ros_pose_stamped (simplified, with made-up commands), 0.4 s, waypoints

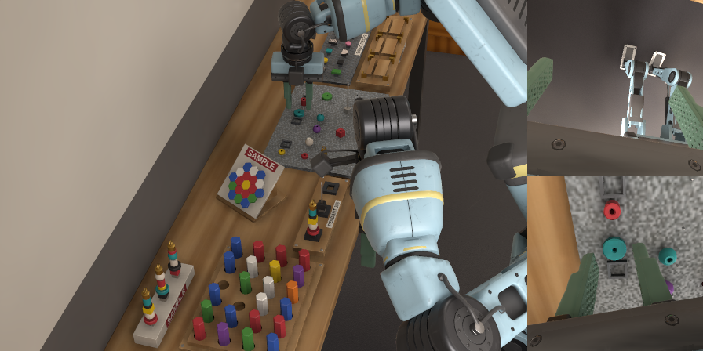R 650 -289 862, 0 0 -100, -98 -18 0, 33. L 355 293 1093, 0 0 -100, 0 -100 0, 110. Base. Camera 187 1230 2040, 26 -71 -66, -95 -30 -5
right_pose: {position: {x: 0.6500, y: -0.2891, z: 0.8623}, orientation: {x: -0.768, y: 0.640, z: 0.001, w: 0.000}}
right_gripper: {position: 0.0335}
left_pose: {position: {x: 0.3553, y: 0.2934, z: 1.0929}, orientation: {x: 1.000, y: 0.001, z: 0.000, w: 0.001}}
left_gripper: {position: 0.1100}
base: {forward: 0.0000, left: 0.0000, turn_left: 0.000}

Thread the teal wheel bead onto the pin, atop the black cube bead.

right_pose: {position: {x: 0.6501, y: -0.2893, z: 0.8417}, orientation: {x: -0.768, y: 0.640, z: 0.000, w: 0.000}}
left_pose: {position: {x: 0.3554, y: 0.2934, z: 1.0929}, orientation: {x: 1.000, y: 0.000, z: 0.000, w: 0.001}}
base: {forward: -0.0005, left: 0.0000, turn_left: 0.000}
